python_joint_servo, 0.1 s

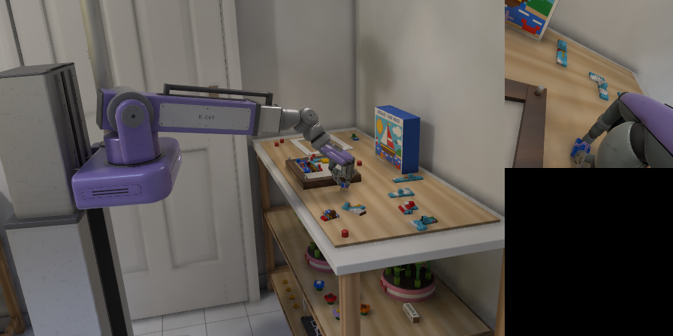R joints -22 78 55 -33 -56 61, 642 159 39, 0 0 -100, 90 -44 0, 0, tips 15 39 122, 16 62 122, 7 34 80, -8 30 72, -17 31 64. Torso joints 653. Base. Camera 355 -1212 582, 1 95 -33, 100 -3 -8
arm.servo_j([-0.380, 1.358, 0.055, -0.572, -0.973, 1.069])
arm.gripper.move(0.000)
arm.move_thumb(0.015, 0.039, 0.122)
arm.move_index(0.016, 0.062, 0.122)
arm.move_middle(0.007, 0.034, 0.080)
arm.move_ring(-0.008, 0.030, 0.072)
arm.move_little(-0.017, 0.031, 0.064)
torso.move(0.653)
base.move(0.000, 0.000, 0.000)

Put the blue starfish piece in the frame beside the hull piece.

arm.servo_j([-0.416, 1.413, 0.052, -0.583, -1.078, 1.144])
arm.move_thumb(0.015, 0.043, 0.120)
arm.move_index(0.016, 0.059, 0.121)
arm.move_middle(0.007, 0.033, 0.080)
arm.move_ring(-0.008, 0.030, 0.071)
arm.move_little(-0.017, 0.032, 0.064)
